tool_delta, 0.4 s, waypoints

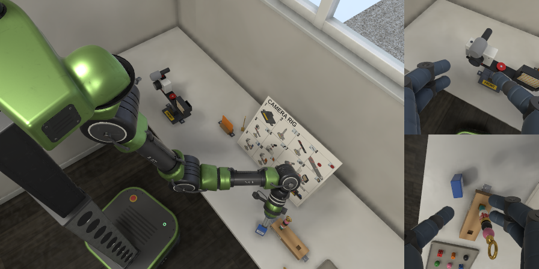R 262 1163 351, 5 100 1, 49 -3 87, 44, tips 0 -31 145, 12 30 147, -12 30 147. L -305 983 910, 39 64 66, 86 0 -50, 53, tips 0 36 146, 12 -35 146, -12 -35 147. Base. Camera 2124, 0 85 53, 100 0 0

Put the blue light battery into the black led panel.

R502474550503504502501t500500500i500500500m500500500 L500500500500500500501t500500500i500500500m500500500 B500500500
